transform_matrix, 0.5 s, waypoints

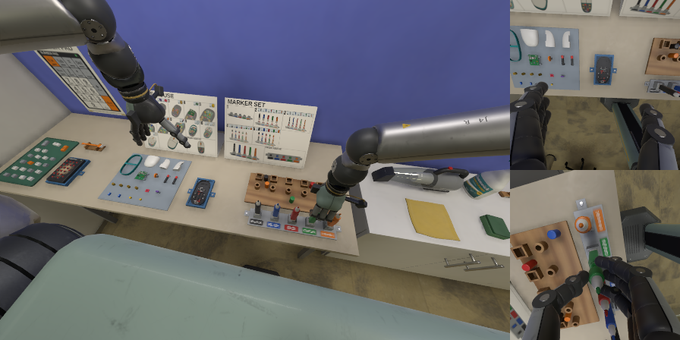R 401 -155 144, -4 0 -100, -99 13 4, 17, tips 0 -17 145, 23 9 145, 0 19 147, -23 10 145. L 447 378 329, 0 0 -100, 0 -100 0, 126, tips 0 76 145, 23 -74 147, 0 -74 147, -23 -74 147. Base. Camera 126 17 708, 57 12 -81, 21 -98 0
right matrix: -0.132 -0.991 -0.037 0.401 -0.991 0.132 0.000 -0.155 0.005 0.037 -0.999 0.144; gripper: 0.017; thumb: 0.000 -0.017 0.145; index: 0.023 0.009 0.145; middle: 0.000 0.019 0.147; ring: -0.023 0.010 0.145
left matrix: 1.000 0.000 0.003 0.447 0.000 -1.000 0.003 0.378 0.003 -0.003 -1.000 0.329; gripper: 0.126; thumb: 0.000 0.076 0.145; index: 0.023 -0.074 0.147; middle: 0.000 -0.074 0.147; ring: -0.023 -0.074 0.147
base: 0.000 0.000 0.000

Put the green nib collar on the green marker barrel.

right matrix: -0.133 -0.990 -0.045 0.401 -0.991 0.133 0.006 -0.156 0.000 0.045 -0.999 0.132; gripper: 0.004; thumb: 0.000 -0.009 0.142; middle: 0.000 0.006 0.142
left matrix: 1.000 0.000 -0.002 0.447 0.000 -1.000 0.000 0.378 -0.002 0.000 -1.000 0.329
